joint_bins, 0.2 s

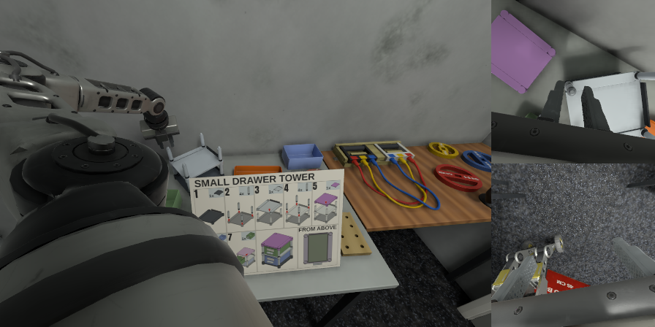R joints -5 110 10 106 110 -88 18, 358 -428 353, 0 0 -100, 0 -100 0, 110. L joints 71 113 -99 83 82 -49 -126, 185 739 176, 9 37 -93, 97 -24 0, 26. Torso joints 468. Base. Head 56 40. Camera 88 71 591, 43 63 -64, 83 -56 0

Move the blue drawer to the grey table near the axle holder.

128 128 128 128 128 128 128 255 127 131 136 130 129 121 125 60 128 128 128 128 128 128
